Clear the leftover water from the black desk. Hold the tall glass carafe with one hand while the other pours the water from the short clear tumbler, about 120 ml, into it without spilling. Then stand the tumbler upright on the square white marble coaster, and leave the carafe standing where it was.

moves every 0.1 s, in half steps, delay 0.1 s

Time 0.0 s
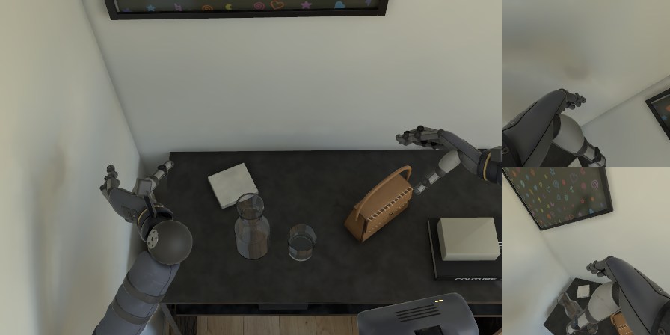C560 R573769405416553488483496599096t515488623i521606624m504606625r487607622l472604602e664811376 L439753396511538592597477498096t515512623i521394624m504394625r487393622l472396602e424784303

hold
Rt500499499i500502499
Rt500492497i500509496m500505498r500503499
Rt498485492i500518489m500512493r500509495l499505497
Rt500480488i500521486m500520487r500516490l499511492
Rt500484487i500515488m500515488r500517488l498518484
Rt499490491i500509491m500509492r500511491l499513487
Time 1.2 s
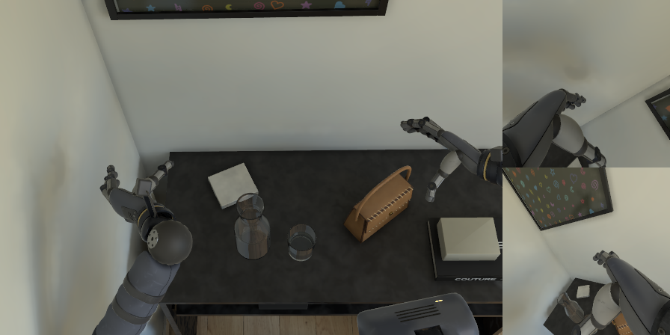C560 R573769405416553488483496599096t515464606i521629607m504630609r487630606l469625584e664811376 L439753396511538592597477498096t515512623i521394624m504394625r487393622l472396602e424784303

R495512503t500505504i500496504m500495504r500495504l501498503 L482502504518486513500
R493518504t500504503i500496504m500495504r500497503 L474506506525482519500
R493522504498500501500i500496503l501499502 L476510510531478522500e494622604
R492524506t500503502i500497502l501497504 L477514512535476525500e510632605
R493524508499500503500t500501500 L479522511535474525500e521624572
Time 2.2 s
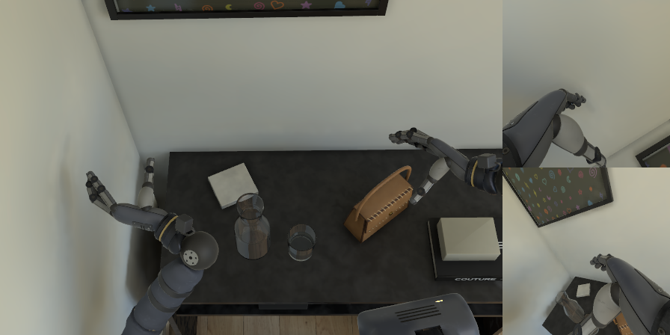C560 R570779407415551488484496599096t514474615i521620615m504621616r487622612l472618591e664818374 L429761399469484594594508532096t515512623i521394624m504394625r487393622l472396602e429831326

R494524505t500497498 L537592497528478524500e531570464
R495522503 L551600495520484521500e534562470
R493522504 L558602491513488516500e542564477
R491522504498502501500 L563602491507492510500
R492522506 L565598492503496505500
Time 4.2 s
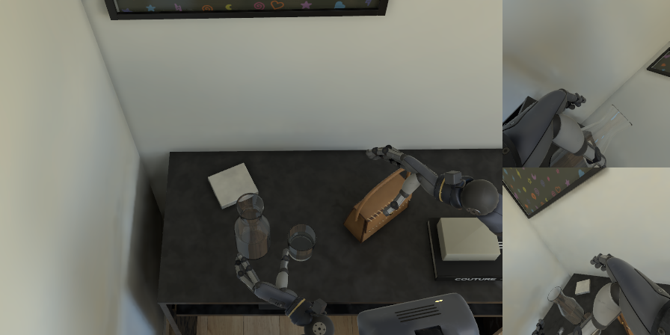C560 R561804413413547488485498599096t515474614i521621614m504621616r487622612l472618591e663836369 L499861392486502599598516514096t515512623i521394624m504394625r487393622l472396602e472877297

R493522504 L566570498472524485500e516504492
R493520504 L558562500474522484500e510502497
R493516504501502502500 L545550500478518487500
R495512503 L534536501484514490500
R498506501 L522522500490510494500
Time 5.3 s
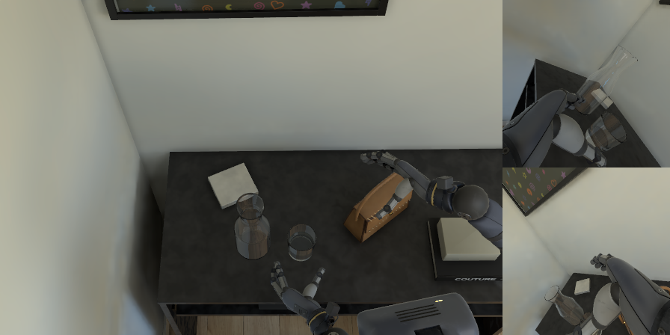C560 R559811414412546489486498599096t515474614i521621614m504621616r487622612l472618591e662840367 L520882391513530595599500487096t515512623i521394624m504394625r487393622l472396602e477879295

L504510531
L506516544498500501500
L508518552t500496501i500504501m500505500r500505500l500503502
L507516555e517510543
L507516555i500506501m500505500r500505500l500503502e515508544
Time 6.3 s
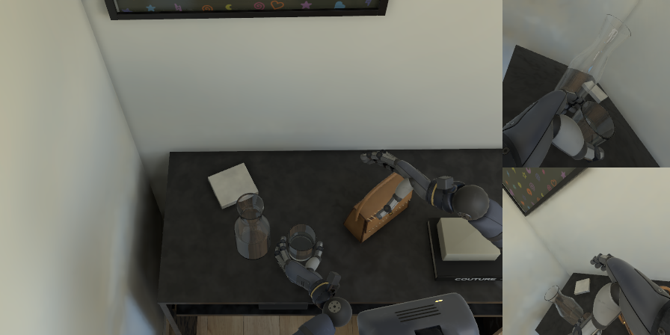C560 R559811414412546489486498599096t515474614i521621614m504621616r487622612l472618591e662840367 L523889412512530595599500487083t515502624i521404625m504403625r488403622l472402606e485882310

Lt500494500i500504500m500505500r500505500l501506503
Lt500494500i501500500m500505500r500505500l501514504
Lt500494500m500505500r500505500
Lt500498500i500501500m500501500r500505500l500503501
Lt500484500i499510501m500504500r500502500
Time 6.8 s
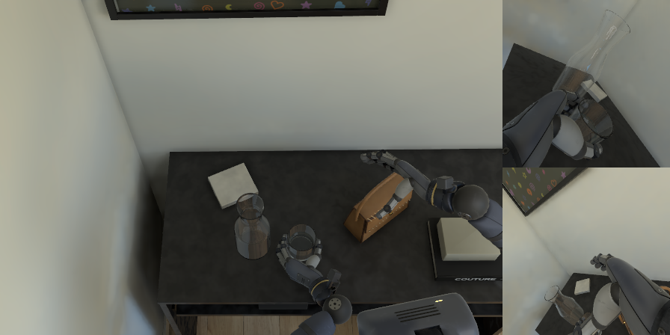C560 R559811414412546489486498599096t515474614i521621614m504621616r487622612l472618591e662840367 L523890414512530594599500487072t515496624i522408625m504409625r488411622l473415610e485883311

Lt501469497i499517500m500508499r500504500
Lt502459493i499520499m500511499r500505500
L497496499
L498484496i500521499m500512499r500506500l500502500
L500470487500498500500
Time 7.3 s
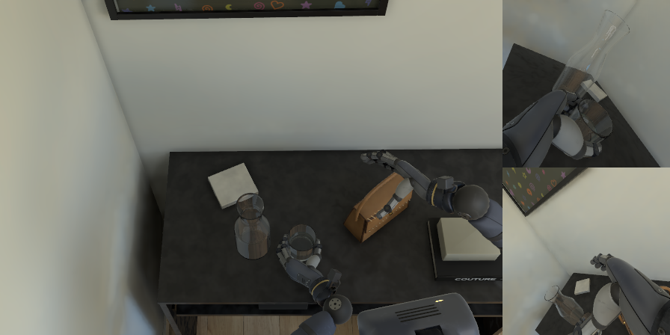C560 R559811414412546489486498599096t515474614i521621614m504621616r487622612l472618591e662840367 L523890414513531594599500487069t515494624i521410625m504410625r487411622l472412609e485883311

L503454470502494499500t503461493
R496502497 L500446451503490501500
R483514493500498500500 L491444433501484502500e513500469
R465530488501494497500 L481444427499478503500e516500465
R444548486501492497500 L471444434496476511500e517500471
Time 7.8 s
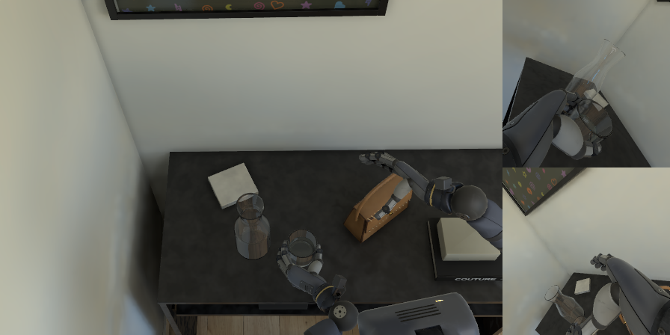C560 R557812413412546488486498599096t515474614i521621614m504621616r487622612l472618591e661841367 L522878403505530595600501494069t515494624i521410626m504410625r487411622l472414609e487883305

R432564485502492499500 L462444447493476517500e514502484
R423576485504492498500 L454442462490476521500
R422582488503494496500 L447442475487478522500
R422586492501494497500 L443440488487480522500
R425590497502494499500 L443438497487480522500
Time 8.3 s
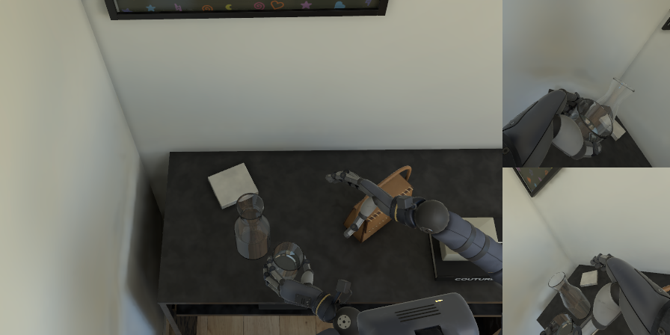C560 R539830409414548483478496598096t515474614i521621614m504621616r487622612l472618591e649851367 L510863390480537591598516515069t515494625i521410626m504410625r487411622l472414609e491883302

R430594504 L441436507484480521500
R437596512498500501500 L442438513484482521500e500500554
R441598521497504504500 L448444517485484519500e495498556
R447596529496508504500 L455452518487486515500e496498551
R456586533496510504500 L465462515490490512500e498498541
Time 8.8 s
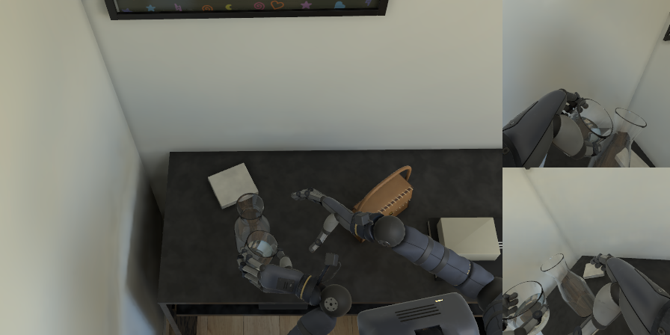C560 R520855412414548480476497597096t515474614i521621614m504621616r487622612l472618591e635862363 L494847392458543579589537527069t515494625i521410626m504410625r487412622l472414609e491884313

R468572534495512507500 L477472512493494508500
R477556530495514507500 L489484505
R485538523496512504500
R492518511 L502498499
R499504503500504500500
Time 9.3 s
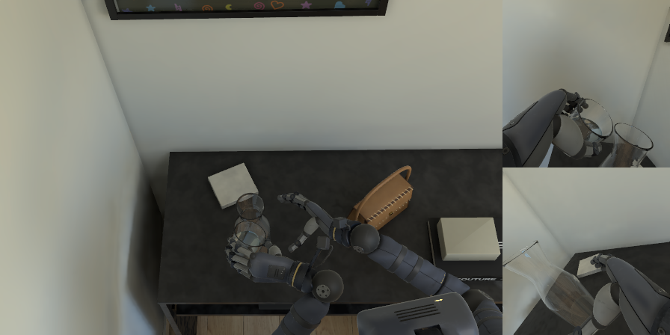C560 R511873420410542487486500599096t515474614i521621614m504621616r487622612l472618591e624868358 L488842394451545575585544529069t515494625i521410626m504410625r487412622l472414609e491883320

hold
hold
hold
R498500501
R487506500
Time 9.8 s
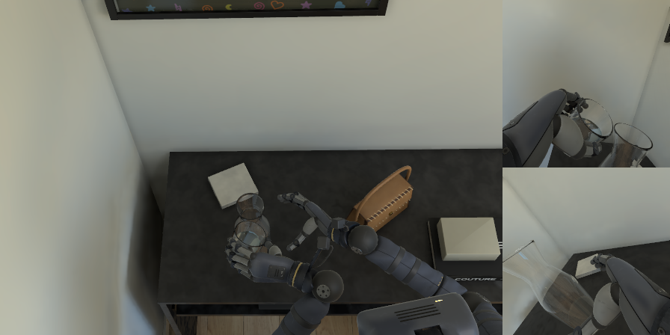C560 R511874421410542488487500599096t515474614i521621614m504621616r487622612l472618591e623869357 L488842394451545575585544529069t515494625i521410626m504410625r487412622l472414609e491883320

R475512499501500502500t500502502i500496503m500495503r500495503l500497503
R461518497t500505504i500495504m500494504r500494504l500496503
R452522493t500505503r500494504l500496504
R447524493i500494504m500495504r500495503l500496504
R449522492i500494503m500495503r500495503l500496504e456496502
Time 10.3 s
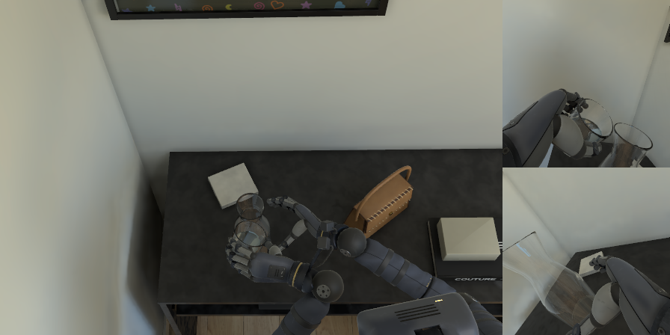C560 R503878420410541488487500599096t515477617i521617618m504616620r487617616l472614595e616869357 L488842394451545575585544529069t515494625i521410626m504410625r487412622l472414609e491883320

R454520494i500494503m500494503r500495503l500495504e467490510
R464516496t500502501i500495503m500494503r500496503e474488511
R473512496t500503502m500495502r500495503l500492505e479492508
R480508496t500504503i500495503m500495502r500495502e485494505
R490504498t500504503i500494503m500495501r500494501
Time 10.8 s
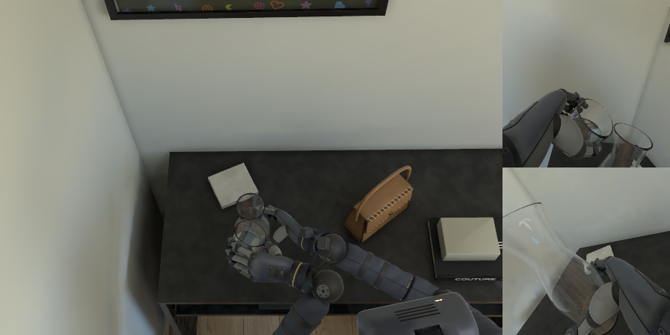C560 R491883419410541488487500599096t515481619i521609623m504608624r488610620l471607600e607867358 L488842394451545575585544529069t515494625i521410626m504410625r487412622l472414609e491883320

Rt500505503i500499500r500495500
Rt500506503m500495500r500494500
Rt501503501m500495500r500494500
Rt501502501m500495500r500494500l500504498
Rm500495500r500494500
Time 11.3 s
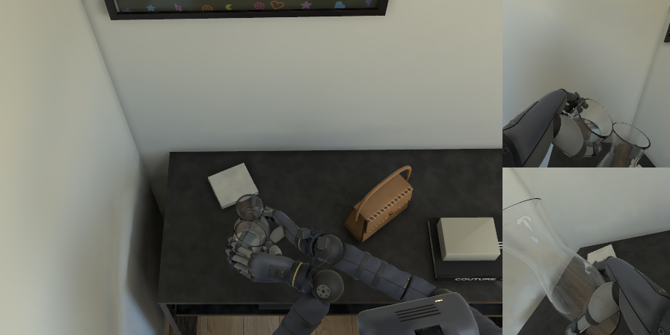C560 R490884419410541489487500599096t515485622i521606624m504600625r488600621l472602603e606867359 L488842394451545575585544529069t515494625i521410626m504410625r487412622l472414609e491883320

Rm500495500r500494500
Rm500495500r500494500
Rt500518505i500492502m500498500r500500501l501498501
Rt501534507i500485504m500494500r500502500
R500500500t501546505i499480504m500491500r500501500l500498501 L498496501498498501500
